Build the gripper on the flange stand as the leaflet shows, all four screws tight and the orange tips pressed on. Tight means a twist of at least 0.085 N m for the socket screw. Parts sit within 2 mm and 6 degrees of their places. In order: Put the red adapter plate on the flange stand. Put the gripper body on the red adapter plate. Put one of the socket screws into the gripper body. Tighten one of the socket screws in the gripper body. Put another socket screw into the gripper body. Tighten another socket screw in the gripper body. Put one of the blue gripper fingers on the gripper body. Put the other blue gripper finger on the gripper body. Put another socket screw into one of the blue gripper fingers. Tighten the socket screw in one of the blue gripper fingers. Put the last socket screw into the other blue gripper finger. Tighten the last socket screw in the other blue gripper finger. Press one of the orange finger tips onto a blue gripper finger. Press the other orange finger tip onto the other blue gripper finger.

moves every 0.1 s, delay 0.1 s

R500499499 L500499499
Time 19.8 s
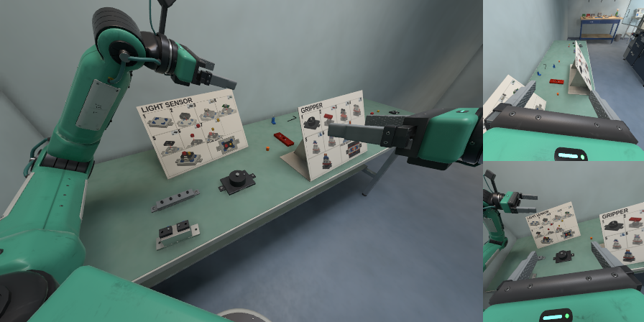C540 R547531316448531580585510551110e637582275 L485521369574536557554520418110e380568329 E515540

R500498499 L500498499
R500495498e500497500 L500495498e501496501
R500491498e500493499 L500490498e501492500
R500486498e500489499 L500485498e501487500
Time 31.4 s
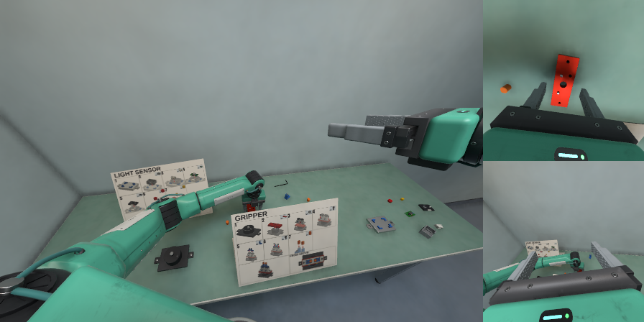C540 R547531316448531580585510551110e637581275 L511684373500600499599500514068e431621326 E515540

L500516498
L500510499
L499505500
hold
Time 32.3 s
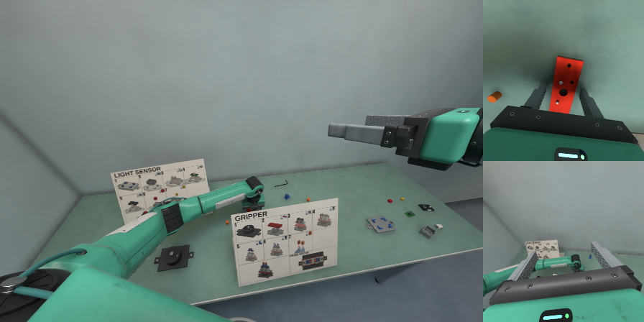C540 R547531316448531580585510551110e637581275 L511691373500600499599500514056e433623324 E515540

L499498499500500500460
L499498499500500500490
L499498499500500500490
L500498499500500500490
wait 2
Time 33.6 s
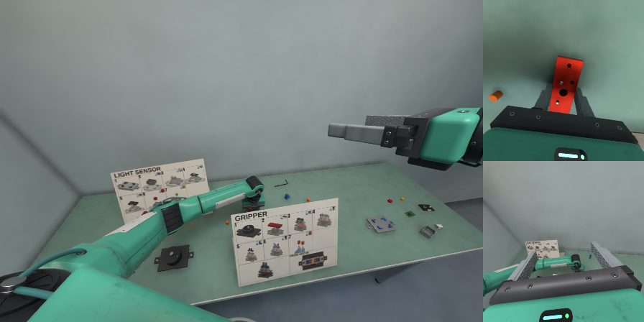C540 R547531316448531580585510551110e637581275 L511689373500600499599500514044e432623324 E515540

L498469498
L493459495500504500500
L486453491500509500500
L474450485500515500500
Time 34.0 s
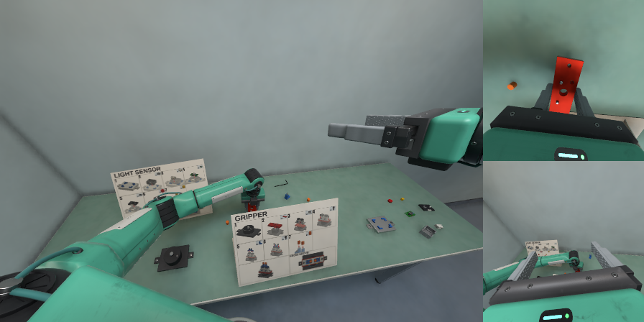C540 R546531316448531580585510551110e637581275 L509675372500600500600500510044e429620326 E515540

L465451480500520500500
L458454476499523500500
L456457474499524500500
L454460473499524500500
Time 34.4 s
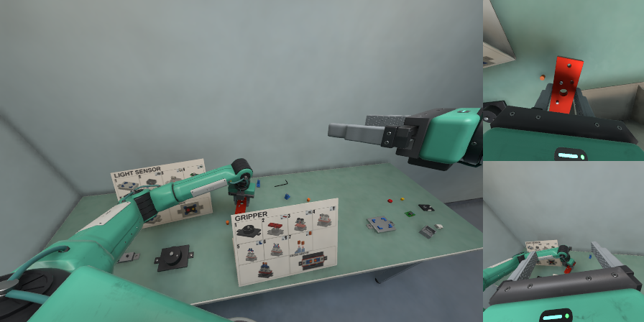C540 R547531316448531580585510551110e637581275 L495656363500600500598500481044e412612328 E515540

L452463472499523500500
L450468470499523500500
L448474468500523500500
L445483467500523500500
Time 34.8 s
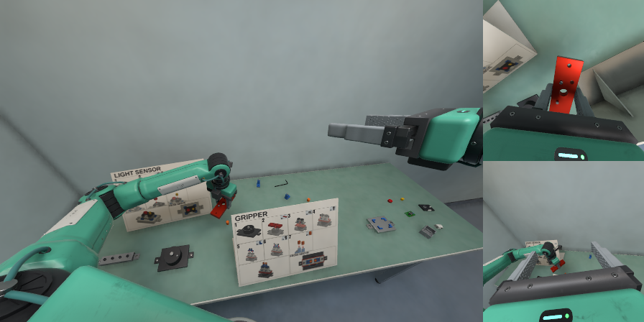C540 R547531316448531580585510551110e637582275 L476641351501600500586500450044e391603324 E515540

L444492466499523501500
L444502466499524501500
L445511467499524500500
L446520468499523500500
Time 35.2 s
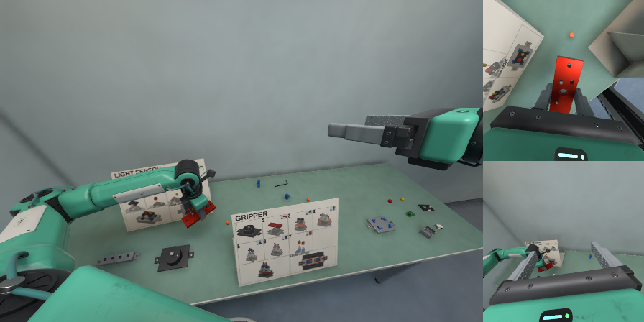C540 R547531316448531580585510551110e637582275 L453640338500600500564500424044e368592310 E515540

L449526469500523500500
L452531470500523500500
L454532471500522500500
L458531474500520500500
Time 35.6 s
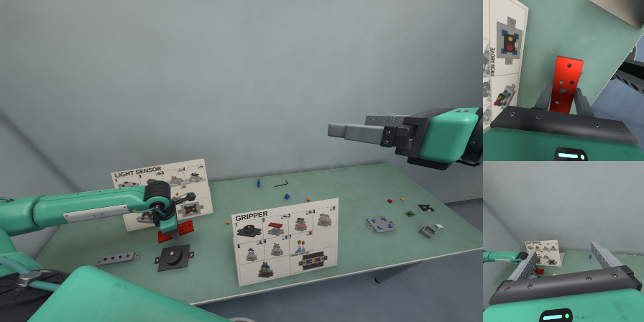C539 R547530316448531580585510551110e638582275 L432652326500600500535500407044e351578291 E515540

L463530477500516500500
L470529481500509500500
L478527486
L489521492
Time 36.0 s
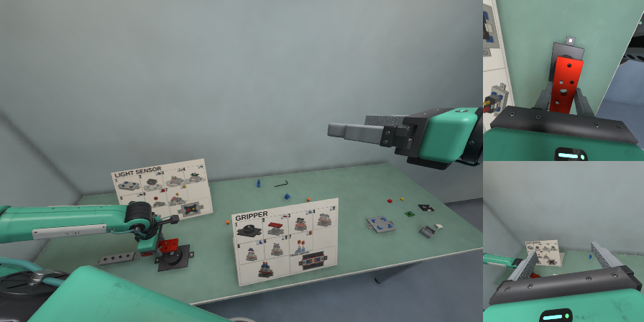C539 R547531316448531580585510551110e638582275 L417665317500600500517500401044e345566281 E515540

L497514496
L500506498
hold
L501498499
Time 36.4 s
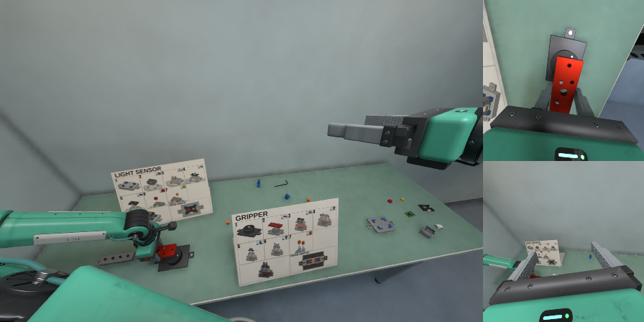C540 R547531316448531580585510551110e638582275 L415671316500600500517500401044e345567280 E515540

hold
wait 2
L502498499
hold
hold
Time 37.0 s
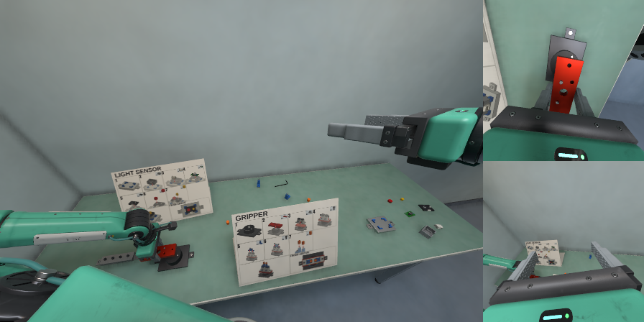C539 R547531316448531580585510551110e638582275 L416671316500600500517500401044e345567281 E515540

hold
L516503504500501500500
L529509508500502501500
L526513507
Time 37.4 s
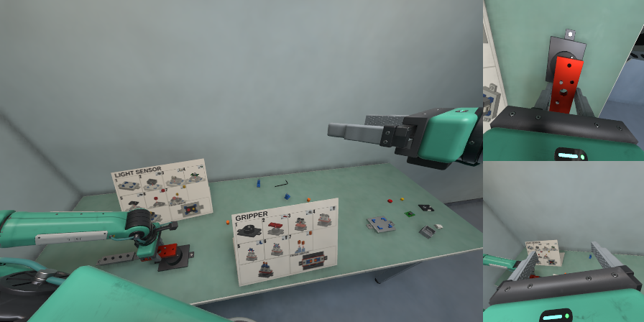C539 R547531316448531580585510551110e638582275 L418671317500600500517500401044e346570282 E515540

L514513503
L505508499
hold
hold
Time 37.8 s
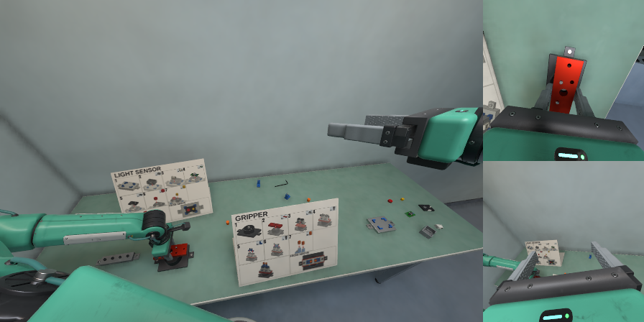C540 R547531316448531580585510551110e637582275 L425677319499600500516500401044e349580286 E515540

hold
hold
L501500499
L500501498
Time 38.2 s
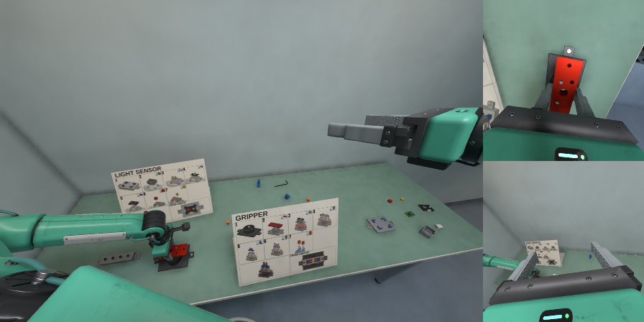C539 R547531316448531580585510551110e637582275 L425677319499600500516500401044e349580286 E515540

L500502498
L500502499501500500500
L501502499
L501501499
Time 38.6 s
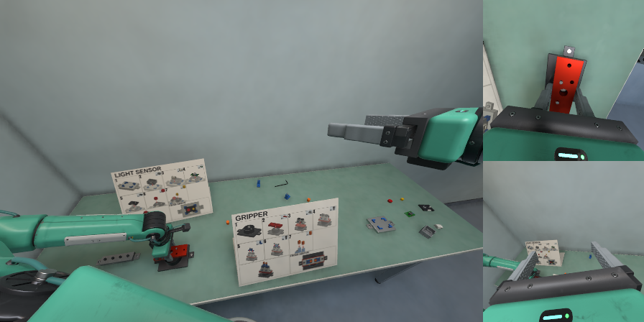C539 R547531316448531580585510551110e638582275 L425678319499600500516500401044e349581286 E515540

L500501499
L500502499
L500503499
L501502499
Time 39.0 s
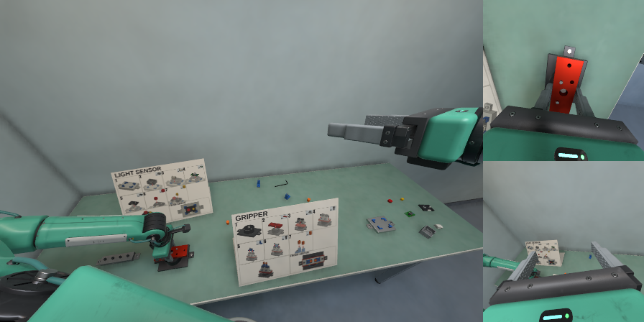C539 R547531316448531580585510551110e637582275 L425679319499600501516501401044e349582286 E515540

L500502499
L500502499
hold
hold
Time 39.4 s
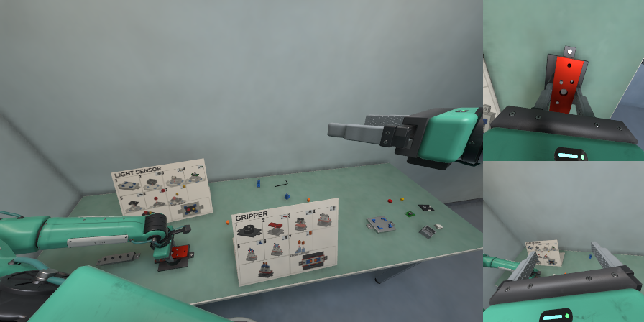C539 R547531316448531580585510551110e637582275 L425681319499600501515501401044e350583286 E515540

hold
L500499499
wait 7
L500499499500500500516
hold
hold
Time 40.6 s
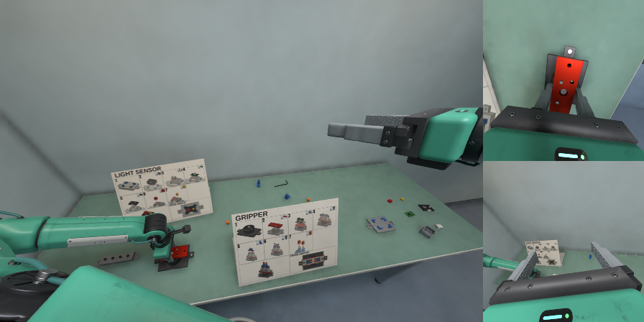C539 R547531316448531580585510551110e637582275 L425681319499600501516501401054e350582286 E515540

hold
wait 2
L501494499
L501488498
L501479498
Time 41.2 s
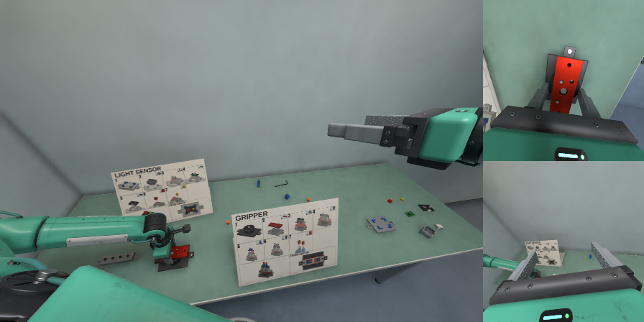C539 R547531316448531580585510551110e637582275 L425679319499600501516501401060e350582286 E515540

L501473499501498500500
L501472502503491500500
L500474504506482499500
L500477509509475499500
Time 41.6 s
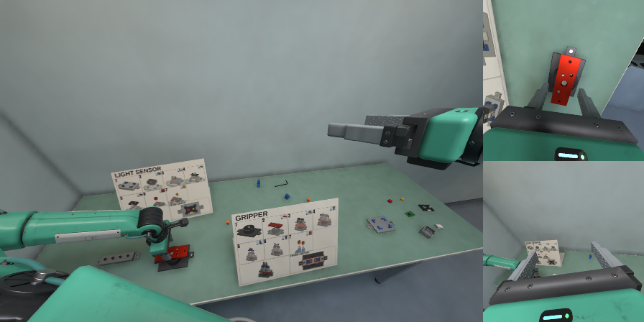C539 R547531316448531580585510551110e637582275 L425669319499600504524504403060e348576285 E515540

L500480512511472499500
L500482516511471499500
L499483518511471499500
L499485521511470499500
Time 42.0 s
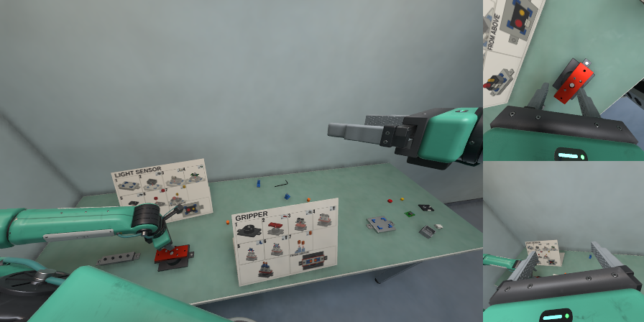C539 R547531316448531580585510551110e637582275 L425661325497598518561516422060e346572284 E515540

L499487521511470499500
L498488522512471499500
L498489521512471499500
L498492519510474499500
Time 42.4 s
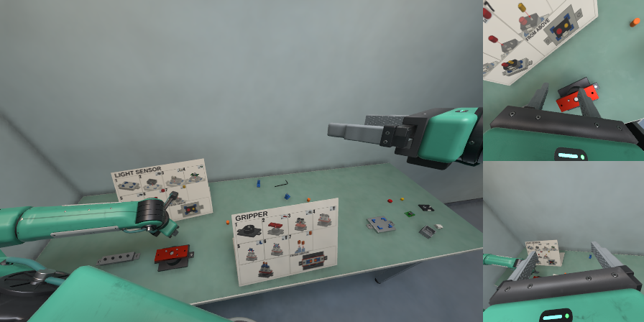C539 R547531316448531580585510551110e637582275 L424656335488594531587525458060e348575285 E515540

L498496517508478499500
L498502513506485500500
L498506509504491500500
L499505503502496500500
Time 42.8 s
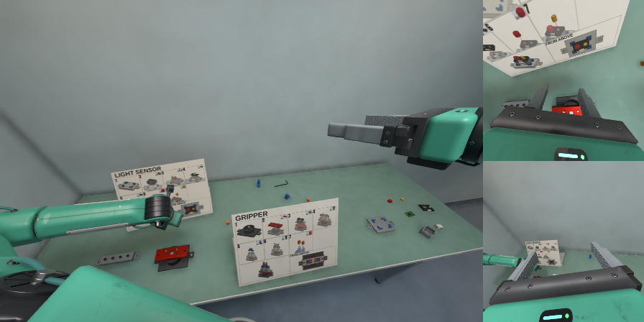C539 R547531316448531580585510551110e637582275 L423655341480591536596526487060e350582288 E515540

L500502500
hold
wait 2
L500499499
B498499504
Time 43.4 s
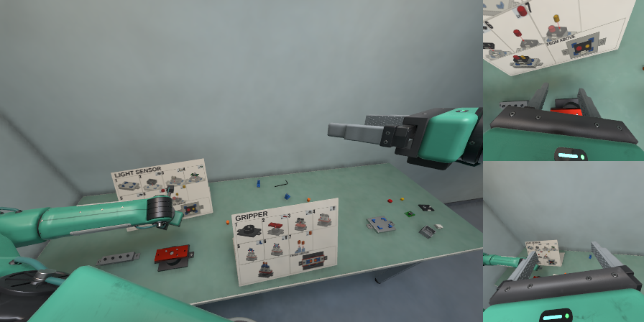C539 R547531316448531580585510551110e637582275 L423656342479591536596526489060e351583288 E515540

B490498515
B480495530
B470493545
B463490558
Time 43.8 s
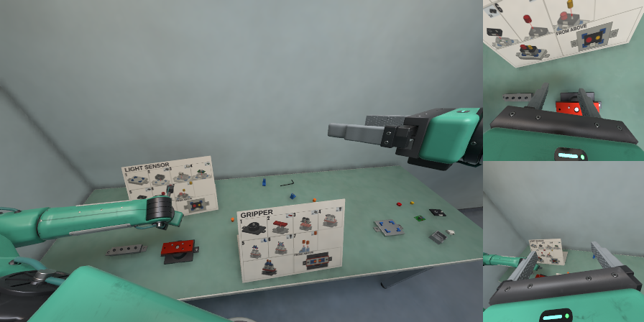C540 R546531315448531580585511551110e638581272 L422656341479591536596526489060e351583290 E515540

B457488567
B454487572
B454488571
B457488567
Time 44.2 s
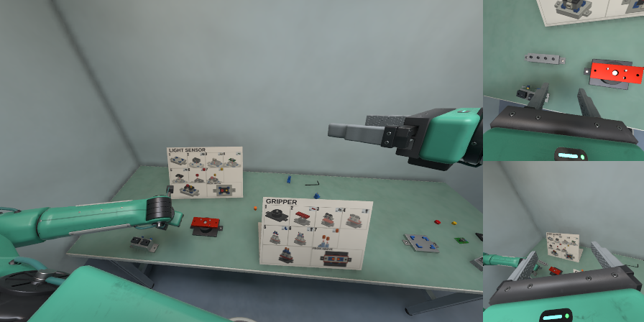C539 R547530316448531580585510551110e640581274 L423656342479591536596526489060e353583295 E515540

B462489559
B470492548
B479495533
B490498516
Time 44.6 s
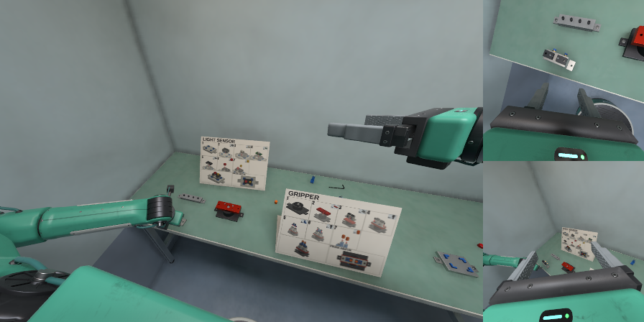C539 R547530317448531580585510551110e639582276 L423656343479591536596526489060e352584293 E515540

hold
hold
hold
hold
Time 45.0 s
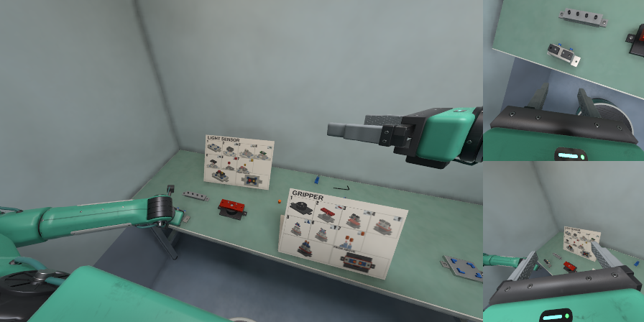C540 R547531317448531580585511551110e637582274 L423657342479591536596526489060e351583288 E515540

hold
hold
hold
hold
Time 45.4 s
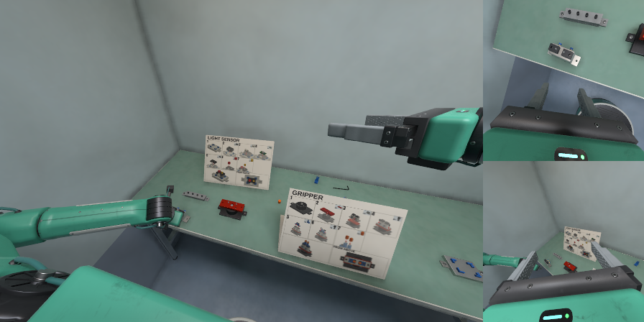C539 R547530316448531580585510551110e638582276 L422656342479591536596526489060e351583289 E515540

L500494502502495500497
L500489505504489500500
L500492511507482499500
L499499516509477499500
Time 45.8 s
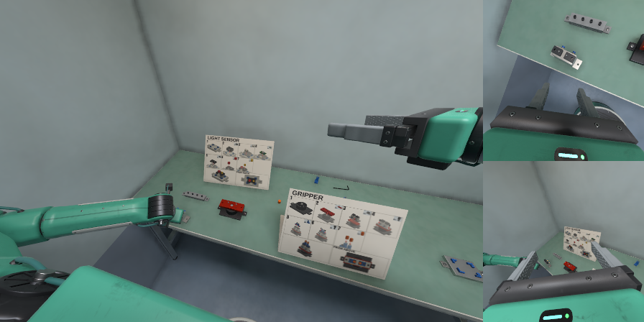C539 R547531316448531580585510551110e637582275 L422654344476590537597526500057e351584289 E515540

L499504519510474499500
L499506518510473499500
L499507517510473499500
L499508516510473500500
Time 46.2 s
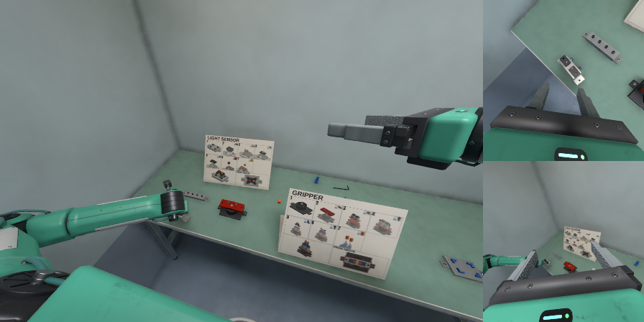C540 R547531316448531580585510551110e637582275 L421656352463585538589521539057e357594293 E515540

R500499497 L499509515510473500500e521524513
L498510514510474499500e519514516
L497512512510474499500e517507519
L496513510510474499500e516504519
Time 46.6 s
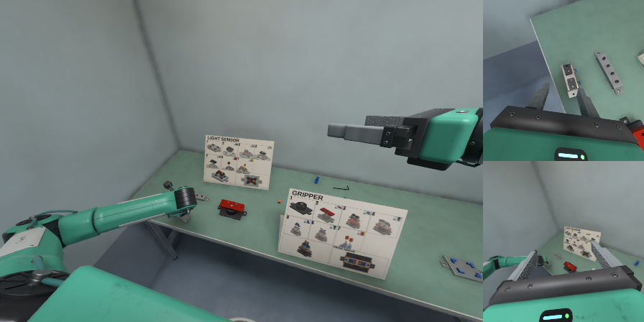C539 R547531316448531580585510551110e637582275 L420660359450581532567512573057e365604298 E515540

L496512508509477499500e514500518
L496511505507481500500e511497515
L496512502505487500500e508498511
L496511501503492500500e505499507
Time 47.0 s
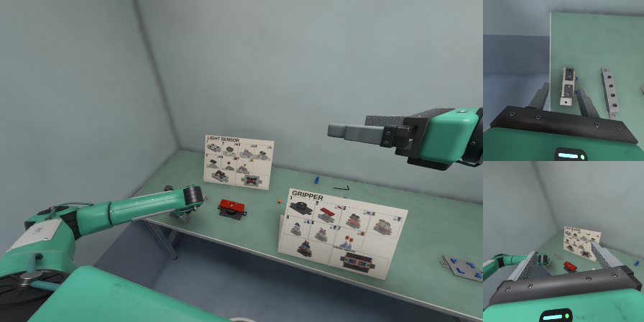C540 R547531316448531580585510551110e637582275 L419666362442578524541502591057e370604305 E515540

L497507500502496499500
hold
L500499498500500500500
hold
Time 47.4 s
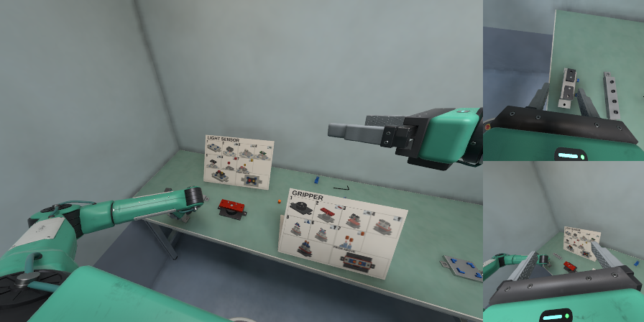C540 R547531316448531580585510551110e637581275 L418669362441578523536500593057e371603306 E515540

hold
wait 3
L499500499
hold
hold
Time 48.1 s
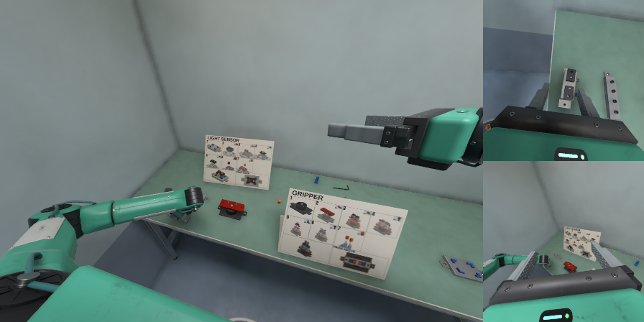C540 R547531316448531580585510551110e637582275 L418669362441578523536500593057e371603306 E515540

hold
L500504508500501500500e504497507
L498511516e507496511
L495517515e507499508
L492520508
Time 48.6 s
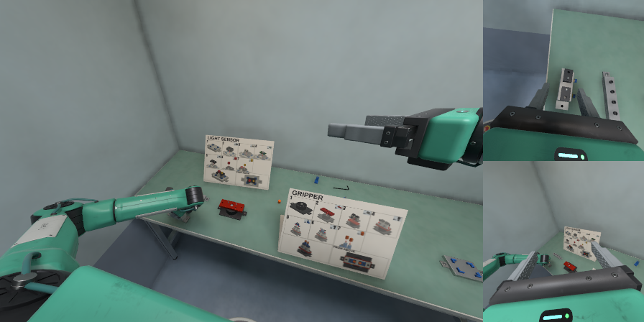C539 R547530316448531580585510551110e637582275 L417671366441577523537500593057e372602309 E515540

L490522504
L490521502
L493516501
L496510501
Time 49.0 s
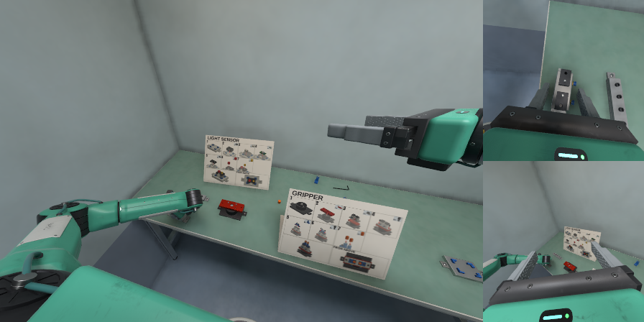C540 R547531316448531580585510551110e637582275 L413681369441578523537500593057e373604308 E515540

L498504500
hold
hold
hold
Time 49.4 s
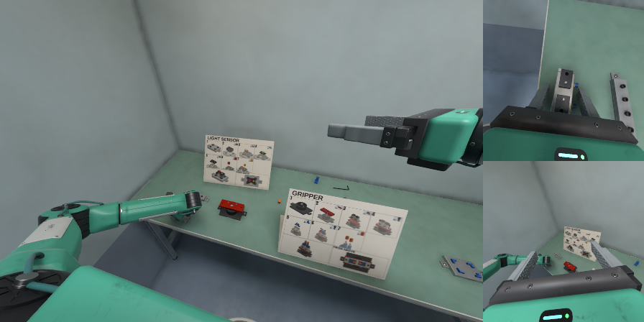C540 R547531316448531580585510551110e637582275 L412684369441578523537500593057e373605308 E515540

L500499499500500500460
L501499499500500500460
L501499499500500500460
L501499499500500500490
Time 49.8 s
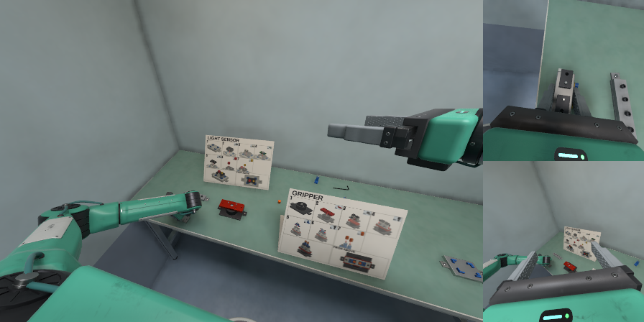C540 R547531316448531580585510551110e637582275 L412684369441578523537500593036e374605308 E515540

L500499499500500500490
L500499499500500500490
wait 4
L500493499
L500486499
L500476500
L502468499500501500500
